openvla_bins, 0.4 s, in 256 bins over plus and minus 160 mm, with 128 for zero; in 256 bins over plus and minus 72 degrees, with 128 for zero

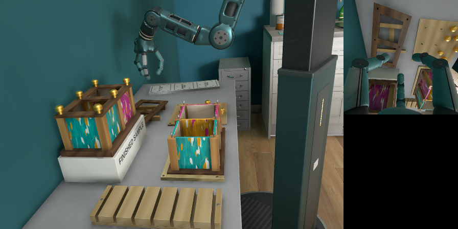R -96 -176 1216, 11 91 40, 80 16 -58, 60, tips 0 -38 153, 33 19 152, -33 19 153. Base. Camera 525, -11 -91 -40

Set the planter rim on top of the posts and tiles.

123 138 136 128 130 129 104 128 128 128 128 128 128 128 128 128 128 128 128
